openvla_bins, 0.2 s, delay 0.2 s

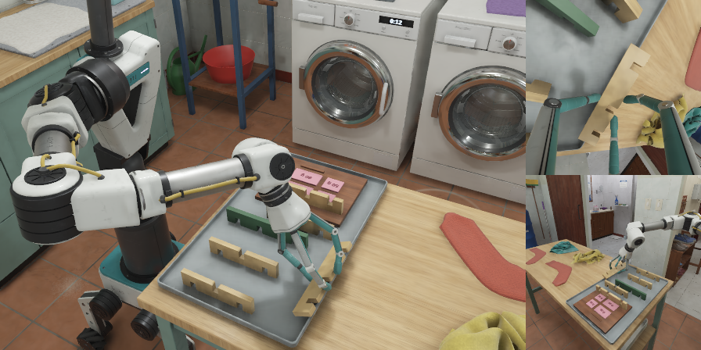R 127 208 1033, 47 81 35, 73 -14 -67, 46, tips 0 -34 200, 22 14 200, -23 15 199. Base. Camera 857, -4 -78 -62

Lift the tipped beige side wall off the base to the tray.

128 130 130 128 128 128 45 128 128 128 128 128 128 128 128 128 128 128 128
